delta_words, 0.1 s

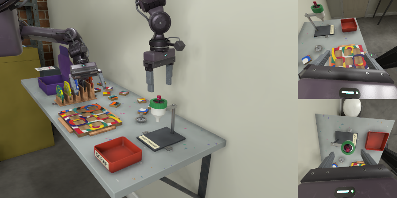R 46 248 788, 5 100 3, -68 6 -73, 84. L -240 327 954, 39 64 -67, -89 8 -44, 110. Camera 474, 1 36 93, 100 -3 0

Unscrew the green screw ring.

R left 2 down 22 away 4 tipnear 1 cw 5 tipleft 2 close 5 L right 0 tipaway 0
